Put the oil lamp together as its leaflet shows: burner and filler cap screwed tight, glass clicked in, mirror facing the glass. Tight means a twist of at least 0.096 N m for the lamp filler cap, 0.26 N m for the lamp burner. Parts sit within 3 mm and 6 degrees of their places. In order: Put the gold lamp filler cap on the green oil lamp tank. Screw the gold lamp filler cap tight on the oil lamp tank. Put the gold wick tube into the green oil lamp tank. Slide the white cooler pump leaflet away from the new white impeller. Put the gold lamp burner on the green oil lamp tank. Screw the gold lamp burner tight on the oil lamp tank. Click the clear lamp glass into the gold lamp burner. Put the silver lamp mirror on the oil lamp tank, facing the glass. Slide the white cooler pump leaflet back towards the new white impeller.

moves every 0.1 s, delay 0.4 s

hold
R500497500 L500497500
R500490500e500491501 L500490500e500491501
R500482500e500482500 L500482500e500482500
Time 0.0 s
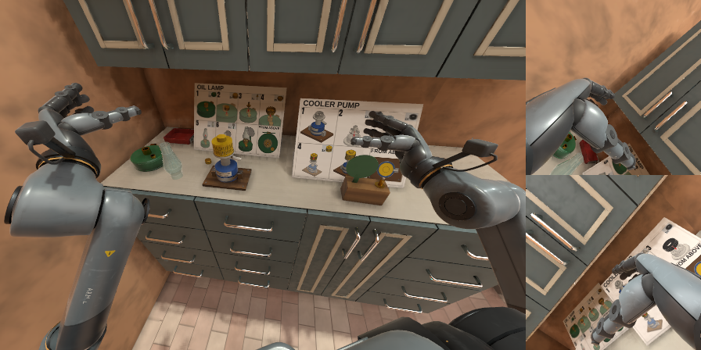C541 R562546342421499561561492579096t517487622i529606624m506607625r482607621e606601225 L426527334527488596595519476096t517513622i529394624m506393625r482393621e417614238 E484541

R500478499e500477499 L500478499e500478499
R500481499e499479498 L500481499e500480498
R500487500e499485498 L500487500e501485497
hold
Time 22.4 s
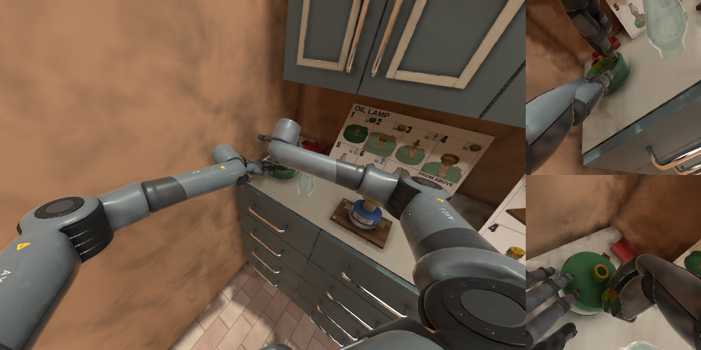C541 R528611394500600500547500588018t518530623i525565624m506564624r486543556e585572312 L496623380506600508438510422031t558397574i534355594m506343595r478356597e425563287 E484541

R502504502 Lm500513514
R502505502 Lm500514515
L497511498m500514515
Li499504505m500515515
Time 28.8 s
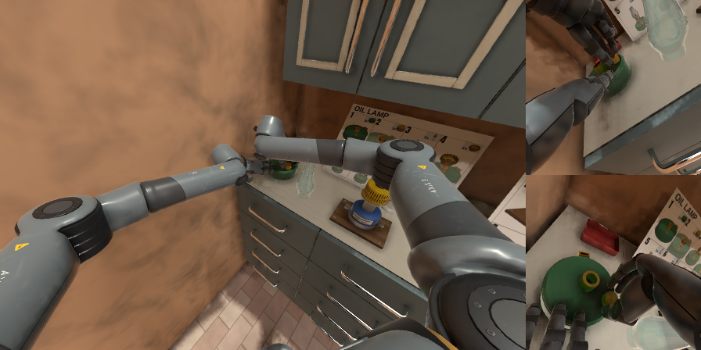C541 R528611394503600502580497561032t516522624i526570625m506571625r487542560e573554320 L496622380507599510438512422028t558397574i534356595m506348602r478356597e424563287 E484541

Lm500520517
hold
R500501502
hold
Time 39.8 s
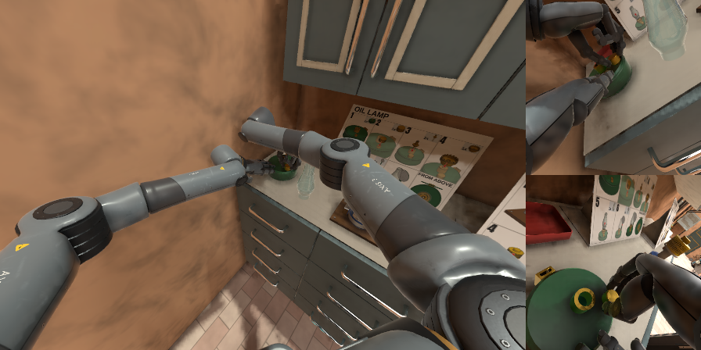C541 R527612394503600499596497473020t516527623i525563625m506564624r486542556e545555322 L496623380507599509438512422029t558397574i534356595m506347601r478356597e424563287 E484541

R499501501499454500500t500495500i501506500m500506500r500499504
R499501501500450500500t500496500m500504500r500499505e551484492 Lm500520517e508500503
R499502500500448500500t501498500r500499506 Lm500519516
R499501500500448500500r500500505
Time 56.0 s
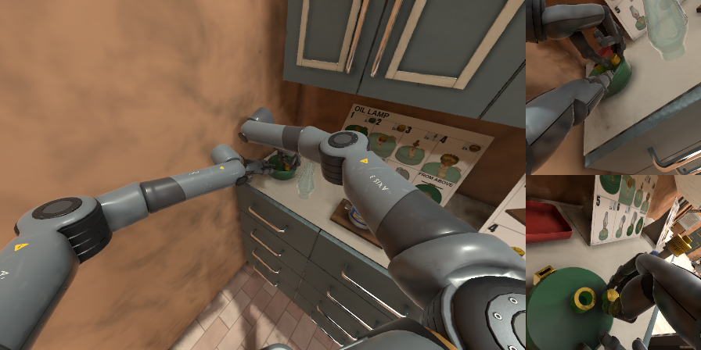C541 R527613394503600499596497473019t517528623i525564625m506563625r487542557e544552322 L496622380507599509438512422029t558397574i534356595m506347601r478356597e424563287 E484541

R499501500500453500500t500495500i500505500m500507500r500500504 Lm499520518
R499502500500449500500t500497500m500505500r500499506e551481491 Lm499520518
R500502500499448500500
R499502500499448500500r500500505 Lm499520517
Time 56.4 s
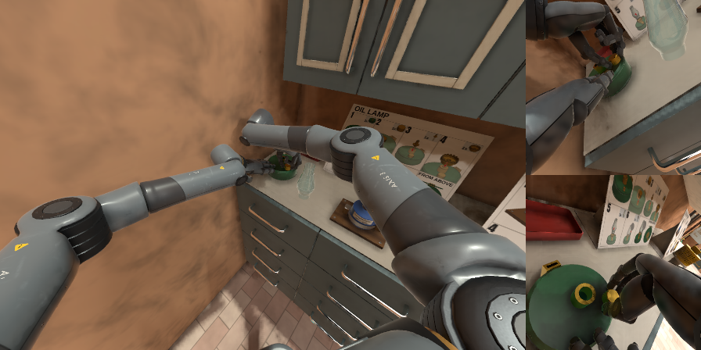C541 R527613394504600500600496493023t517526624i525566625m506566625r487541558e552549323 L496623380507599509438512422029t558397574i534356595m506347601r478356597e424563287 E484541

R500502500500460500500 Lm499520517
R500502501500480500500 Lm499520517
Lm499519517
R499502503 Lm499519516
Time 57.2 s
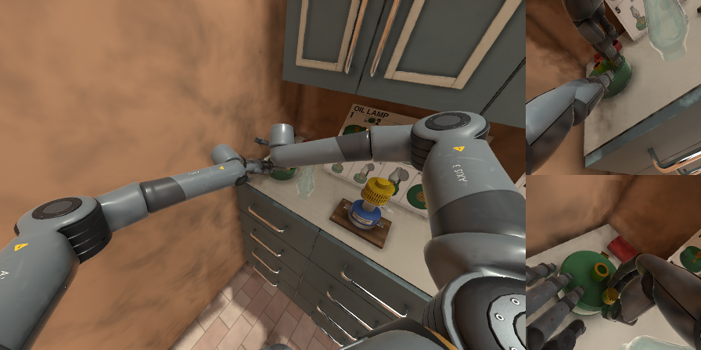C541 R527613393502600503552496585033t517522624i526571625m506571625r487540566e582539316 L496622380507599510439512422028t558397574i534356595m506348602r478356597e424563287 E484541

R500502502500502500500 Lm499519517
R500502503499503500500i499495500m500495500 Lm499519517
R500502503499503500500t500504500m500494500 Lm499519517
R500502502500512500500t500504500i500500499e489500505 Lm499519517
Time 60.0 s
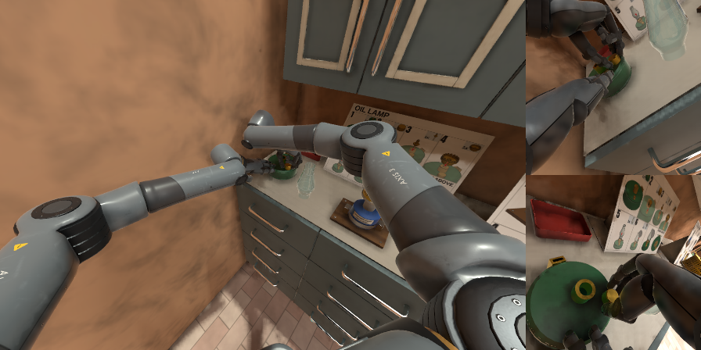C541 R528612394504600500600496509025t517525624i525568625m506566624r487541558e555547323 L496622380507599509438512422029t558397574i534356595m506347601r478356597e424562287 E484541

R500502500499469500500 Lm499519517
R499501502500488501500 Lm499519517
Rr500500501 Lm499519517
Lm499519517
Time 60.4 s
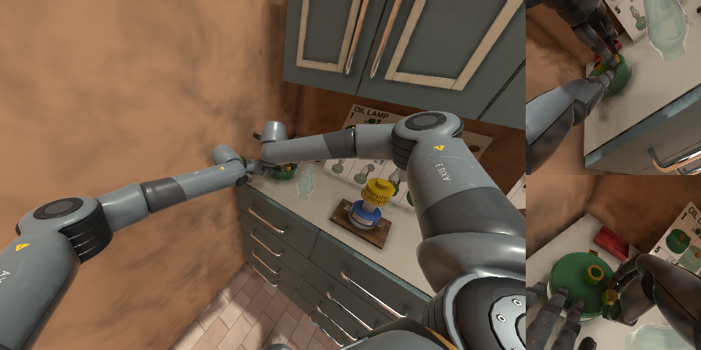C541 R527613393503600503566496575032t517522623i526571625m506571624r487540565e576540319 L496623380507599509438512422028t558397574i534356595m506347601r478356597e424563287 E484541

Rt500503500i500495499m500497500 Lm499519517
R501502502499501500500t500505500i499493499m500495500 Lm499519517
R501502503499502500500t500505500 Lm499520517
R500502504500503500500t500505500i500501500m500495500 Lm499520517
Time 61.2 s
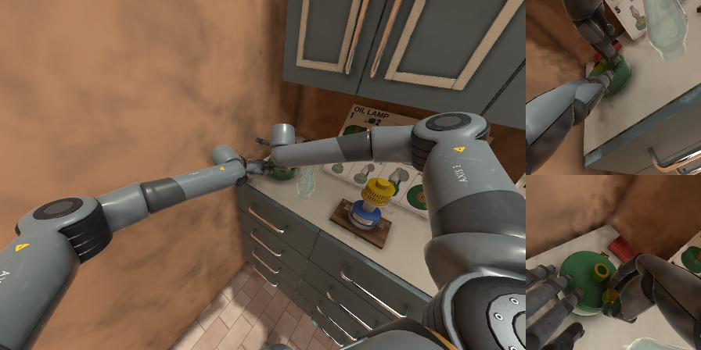C541 R527613393502600503552496585023t517527624i525567625m506567625r487540567e583540316 L496623380507599509438512422029t558397574i534356595m506347601r478356597e424563287 E484541

R500501504499544500500t505536484i499482494m500484492r500500497 Lm499519517
R501501504499543500500t506535484m500484493r500500497e456512509 Lm499519517
R501501503500543500500t507536484i498481494m500483493r500500497e454513507 Lm499520517
R501500503500540499500t507535484i499482494m500484493r500500497 Lm499520517
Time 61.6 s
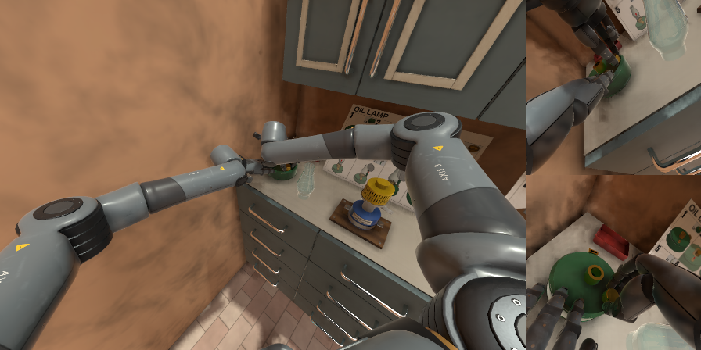C541 R527613394502600503579497562019t516529623i525565624m506564624r487540565e576541319 L496623380507599509439512422029t558397574i534356595m506347601r478356597e424563287 E484541

R501500503500537499500t507533485i499483494m500485493r500500497 Lm499520517
R501501502500527500500t506530488i499485495m500487495 Lm499519517
R501501502500513500500t506527490i499486496m500488496r500501497 Lm499519517
Rt505523492i499488496m500490496 Lm499519517
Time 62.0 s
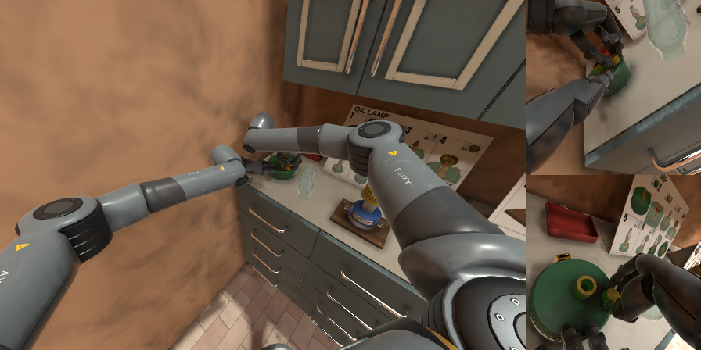C541 R527614394503600500600497503017t515530623i525565624m506564624r487540562e558547323 L496623380507599509438512422029t558397574i534356595m506347601r478356597e424563287 E484541

Rt504516496i499492498m500494498r500501498 Lm499520518
R501501502t503515496r500501499 Lm499520518
Rt503514496i499493498m500496498r500501499 Lm499520518
Rt503515495r500502499 Lm499520518
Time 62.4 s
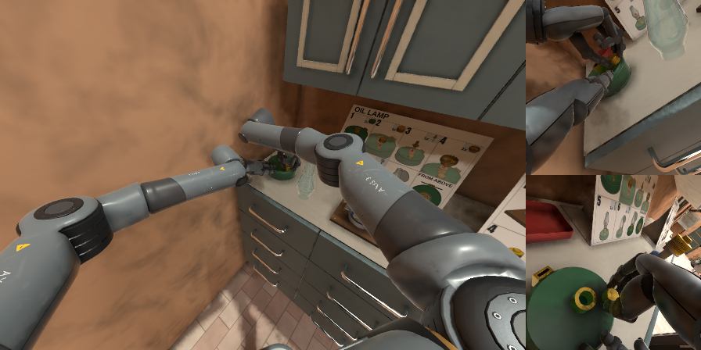C541 R527614394503600499596497472018t516530623i525565624m506563624r487541558e542553322 L496623380507599509438512422029t558397574i534356595m506347601r478356597e425563287 E484541

Rt501508498i500496499m500498499r500501500 Lm499520518
R501501502500498500500t499500500i500499500m500499500r500499501 Lm499520518
R500501502500494500500t500499500i500501500m500501500 Lm499520518
R500501502500489500500t500499500i500502500m500502500r500499500 Lm499520518
R499501502499478500500t500499500i500502500m500502500 Lm499520517
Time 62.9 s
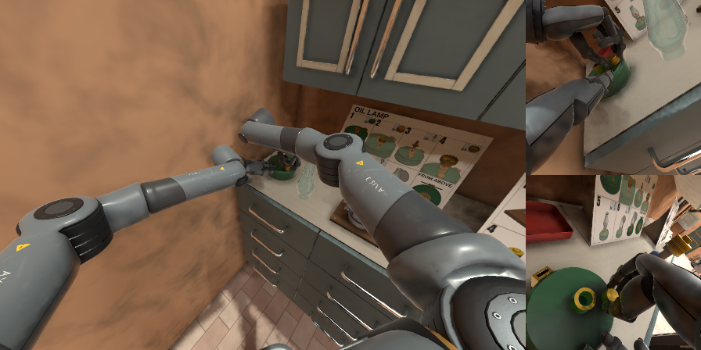C541 R527614394503600499596497472019t517529623i525565625m506564624r486542556e542553322 L496623380507599509438512422029t558397574i534356595m506347601r478356597e424563287 E484541

R499501502499465500500t500498500i500503500m500503500e542481500 Lm499520517e508501503
R499501502500456500500t500494500i500505500m500506500r500499504 Lm499520517
R499502500500451500500t500496500i500504500m500506500r500499505 Lm499520517
R498502500499447500500i500502500m500504500r500499507e551484488 Lm499520517
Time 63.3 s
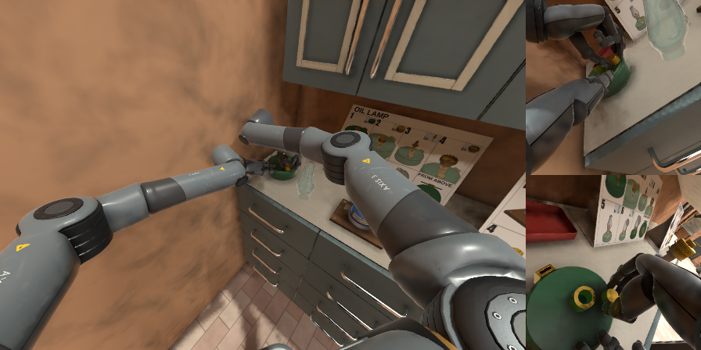C541 R527614394504600500598496481023t517527624i525567625m506565624r487542557e547551323 L496623380507599509438512422029t558397574i534356595m506347601r478356597e424563287 E484541

R499502500499446500500m500501500r500500506 Lm499519517
R499501500500453500500e543489483 Lm499519517
R500501500500473500500m500499500 Lm499519517
R499501502500491501500r500500501 Lm499520517
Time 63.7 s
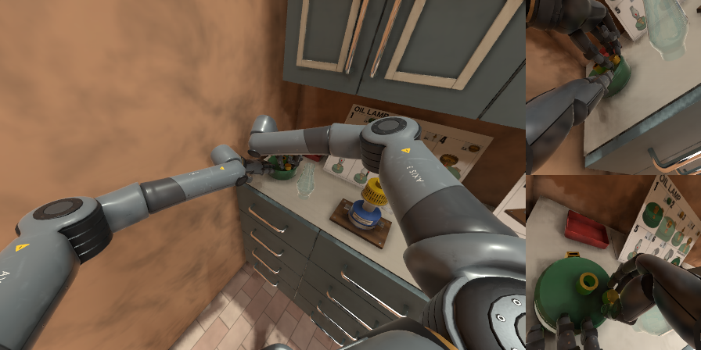C541 R527613394503600502592496540032t517522624i526571625m506571624r487541560e566543322 L496623380507599510438512422029t558397574i534356595m506347602r478356597e424563287 E484541

Lm499520517
Lm499520517
Rt500504500i500496500m500497500 Lm499519517
R501502502499501500500t500505500i500495500m500495500 Lm499519517
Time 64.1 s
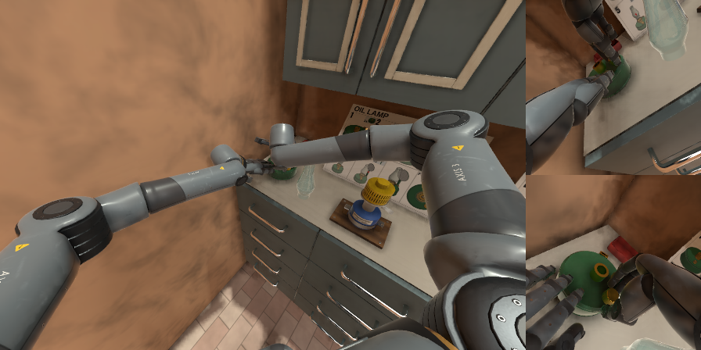C541 R527613394503600504550496587033t517522624i526572625m506572624r487541566e582539316 L496623380507599509439512422029t558397574i534356595m506347602r478356597e424563287 E484541

R500502503499502500500t500505500i499495500 Lm499519516
R500502503500503500500t500505500i499495500m500495500 Lm499519517
R500502503500508500500t500504500i500495500m500501500 Lm499519517
R500502503500523500500t500501500 Lm499519517
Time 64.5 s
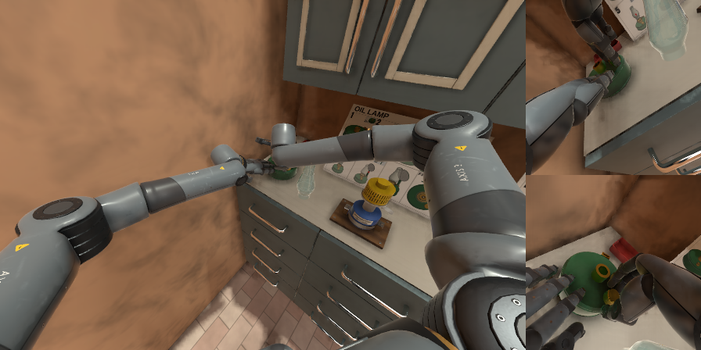C541 R527613394502600504549496587031t517523624i526571625m506571624r487540566e583539316 L496623380507599510438512422028t558397574i534356595m506347602r478356597e424563287 E484541

R500503503500537500500t501510497i500495498m500495498e466505513 Lm499519517
R500503503499543500500t503523492i499490496m500488496r500500497 Lm499520517
R500501503499544500500t504533486i499484494m500483493 Lm499520517
R501501503500544500500r500500497 Lm499520517
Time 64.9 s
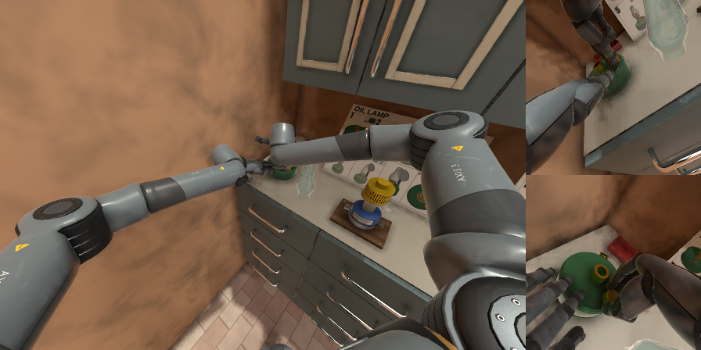C541 R527613394502600503554496584022t517528624i525565625m506567625r487540566e581539317 L496623380507599509438512422029t558397574i534356595m506347601r478356597e424563287 E484541

R501501502500543500500t504532487i499484495r500500497 Lm499519517
R501501502500538500500t505531487m500485494 Lm499519517
R501501502499534499500t505529488i499485495r500500497 Lm499519516
R501501502499525500500t504527489i499487495m500487495r500500497 Lm499519517
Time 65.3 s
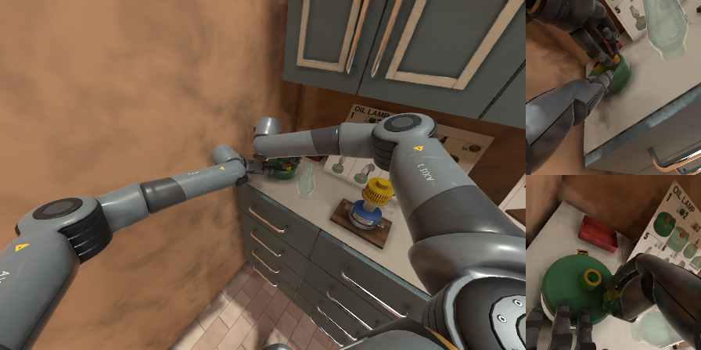C541 R527613394503600501592497540018t516530623i525563624m506565624r487541564e566543322 L496623380507599509438512422029t558397574i534356595m506347601r478356597e424563287 E484541

R501501501500512500500t504524491i499488496m500488496 Lm499519517
Rt503523492i499489496m500489496r500501497 Lm499519517
Rt503522492 Lm499519517
Rt502521493m500490496 Lm499519517
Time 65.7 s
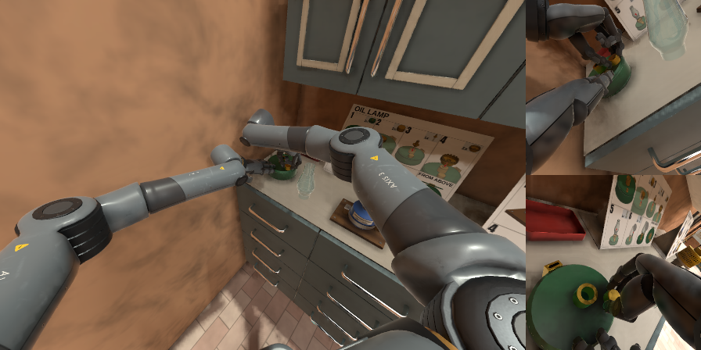C541 R527613395503600499598497482017t516530623i525563624m506565624r487541561e546551323 L496623380507599510438512422029t558397574i534356595m506347601r478356597e424563287 E484541

R500501502500499500500t501511497i500495498m500495498 Lm499519517
R501500502500498500500t500501500i500500501m500499500r500499501 Lm499519517
R501500503500494500500t500499500i500501500m500501500 Lm499519517
R500501503500489500500t500499500i500501500m500502500e517488502 Lm499520517
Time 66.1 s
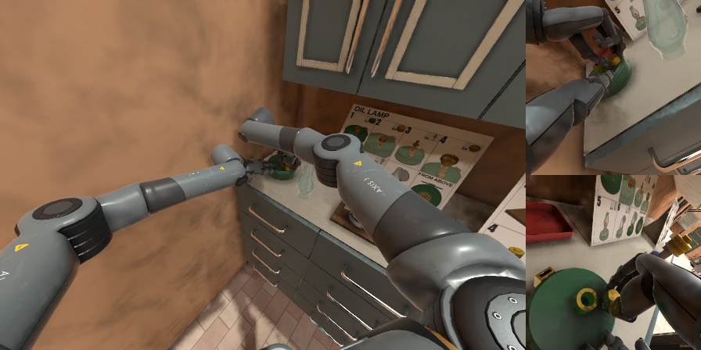C541 R527613394503600499596497472018t517530623i525563624m506565624r487541557e541553322 L496623380507599510438512422029t558397574i534356595m506347601r478356597e424563287 E484541

R500501503500478500500t500499500i500502500m500502500 Lm499520517
R500501502499466500500t500498500i500503500m500502500 Lm499520517
R500501501499457500500t500494500i501505500m500505500r500500503 Lm499519517
R499501500500451500500t500494500m500504500r500499505 Lm499519517
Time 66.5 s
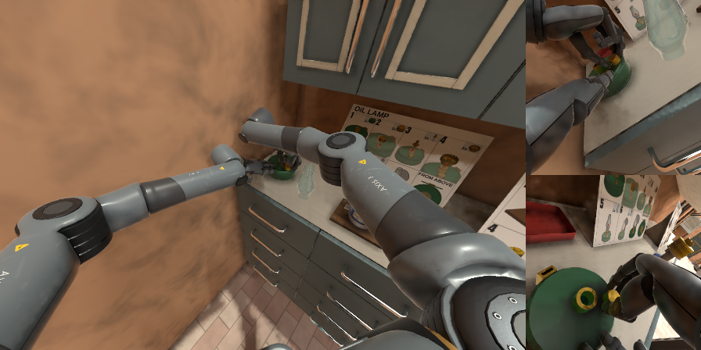C541 R527613395504600500597496478021t517528624i525565625m506566625r487541558e543552322 L496623380507599509438512422029t558397574i534356595m506347601r478356597e424563287 E484541

R499502500500446500500t500496500i500503500m500502500r500499506 Lm499519516
R499502500499445500500t500499500r500500505e551484484 Lm499519517
R500502500499450500500i500501500r500501504 Lm499519517
R500501501500470501500t500501500 Lm499519517
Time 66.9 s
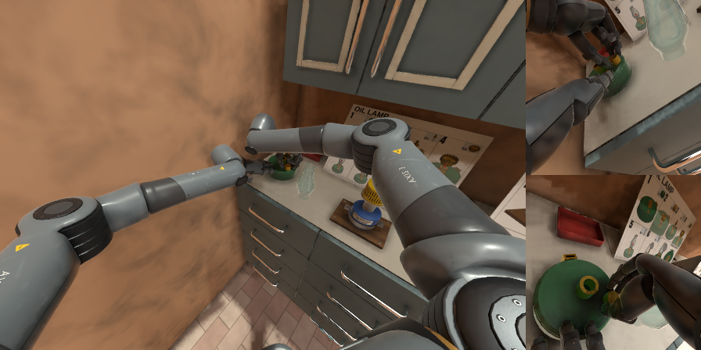C541 R527613395504600501595496530029t517524624i525569625m506571625r487540559e560545323 L496623380507599510438512422029t558397574i534356595m506347601r478356597e424563287 E484541

R500502501500490501500 Lm499519517
Lm499519517
Lm499519517
Rt500504500i500497500m500497500 Lm499519517
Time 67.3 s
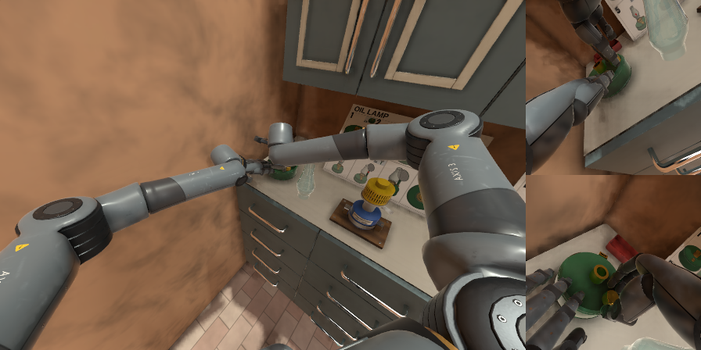C541 R527613394503600503550496586033t517522624i526571625m506571625r487540566e580539317 L496623380507599509439512422029t558397574i534356595m506347601r478356597e424563287 E484541

R500501503500501500500t500505500i500495500m500495500 Lm499519517
R500502502500502500500t500505500m500495500 Lm499519517
R499502502500503500500t500504500i500495500m500495500 Lm499519517
R499502502499507500500t500504500i500495500m500495500 Lm499519517
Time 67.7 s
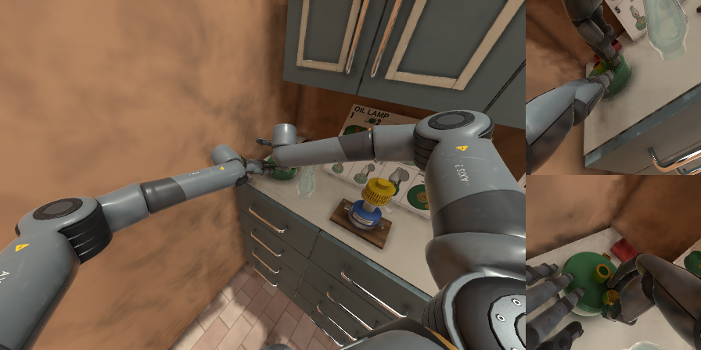C541 R527613394502600503547496588032t517522624i526571625m506571625r487541566e583539316 L496623380507599509438512422029t558397574i534356595m506347601r478356597e424563287 E484541

R500502503499522500500t500507498i500497499m500496498 Lm499519517
R500502503500537501500t502519494i499492497m500491496r500500498e466506514 Lm499519517
R499503503500544500500t504530487i499487495m500487493r500500497 Lm499519517
R500502503500545500500t504532486i499486495m500485493 Lm499519517
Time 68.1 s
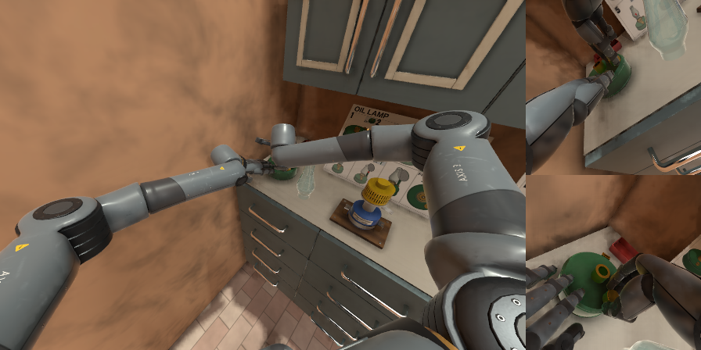C541 R527613394502600504551496586022t517527624i525565625m506566625r487541566e583539316 L496623380507599509438512422029t558397574i534356595m506347601r478356597e424563287 E484541

R501501503500544500500t504532486i499484495m500483493r500500497 Lm499519517
R501501503499544500500t504533486i499483494m500482492r500500497e453515506 Lm499520517
R501501502499540500500t504532486i499484494 Lm499520517
R501501502500535499500t505530487i499486495m500484493r500500497 Lm499520517
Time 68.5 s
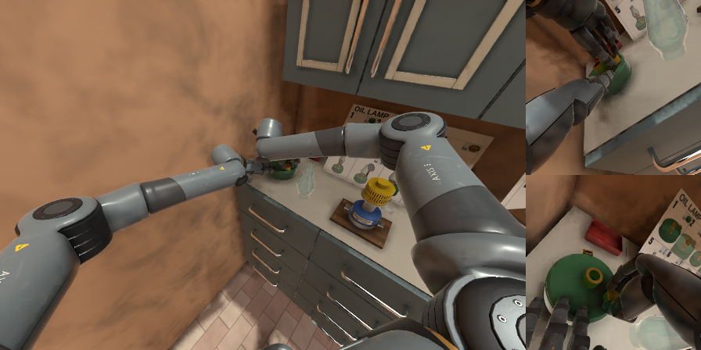C541 R527613394503600502587497549018t517530623i525564624m506565624r487541564e571541321 L496623380507599509439512422029t558397574i534356595m506347601r478356597e424563287 E484541

R501501502500527499500t504526490i499488496m500486494 Lm499519516
R500501501500514500500t504525491m500486495r500501497 Lm499519516
Rt504523492i499489497m500487495 Lm499519516
Rr500501498 Lm499519516
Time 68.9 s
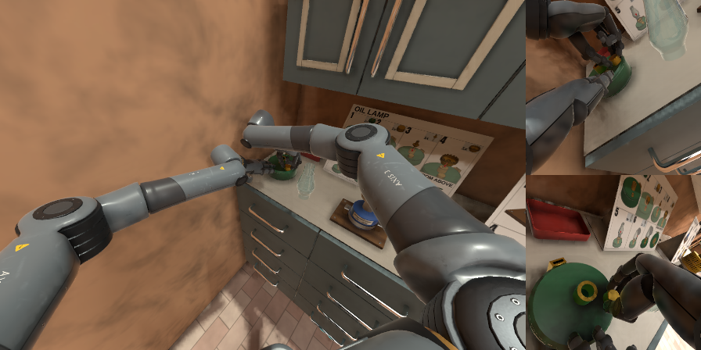C541 R527613394503600500599497490017t516530623i525563624m506565624r487541561e552548323 L496623380507599510438512422028t558397574i534356595m506347602r478356597e424563287 E484541

Rt503522493i499490497m500488496r500501498 Lm499519516
R500502502500499500500t501513496i500494498m500493497r500500499 Lm499519516
R500502502500498500500t500501500i500499500m500499500r500500501 Lm499519517
R501501503500495500500t500499500i500501500m500501500 Lm499519517
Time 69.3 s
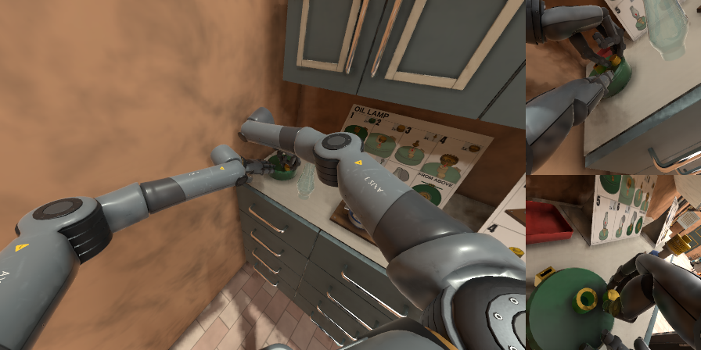C541 R527613394503600499596497472018t517530623i525563624m506565624r487542558e541552322 L496623380507599510438512422028t558397574i534356595m506348602r478356597e424563287 E484541

R500501503499489500500t500499500i500502500m500502500 Lm499519517
R500502503499480500500t500499500i500502500m500502500 Lm499519517
R500502502500467500500t500498500i500503500m500502500e543481501 Lm499519517e508499503
R500502501500457500500t500494500i500505500m500505500r500499503 Lm499519517
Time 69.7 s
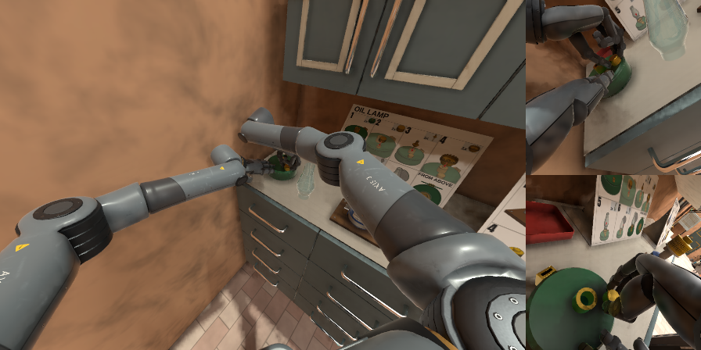C541 R527613394503600500596497474020t517528623i525564625m506566625r487542557e542552322 L496623380507599509439512422029t558397574i534356595m506347601r478356597e424563287 E484541

R499501500500451500500t500495500r500499505 Lm499519517
R499501500499447500500m500502500r500499505e553482488 Lm499519517
R499501500499446500500r500499505 Lm499519517
R499502500500449500500r500499504 Lm499519517
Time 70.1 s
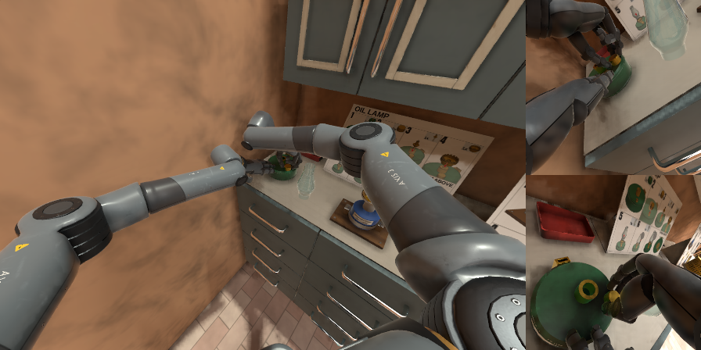C541 R527613395504600501599496511025t517526624i525567625m506568625r487542558e554547323 L496623380507599509438512422029t558397574i534356595m506347601r478356597e424563287 E484541

R500502500500468500500e527492488 Lm499519517
Lm499519517
R499501503500498501500 Lm499519517
Lm499519517
